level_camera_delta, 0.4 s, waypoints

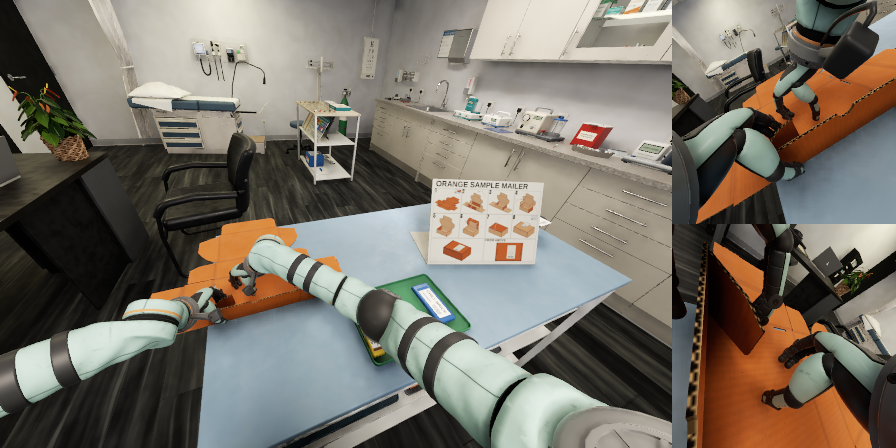R -229 547 421, 0 100 1, -90 -1 43, 44, tips 11 11 105, 18 67 105, 3 68 105. L -246 515 327, 30 94 18, 36 7 -93, 37, tips 12 -16 105, 18 -70 105, 3 -63 105. Base. Head -23 26. Camera 562, 4 58 82, 100 -7 0

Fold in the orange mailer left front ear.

R504520503500500500485t495506500i500500500m500500502 L499482504500501500499t500501500i500503501m500499500 B500500500 E501500
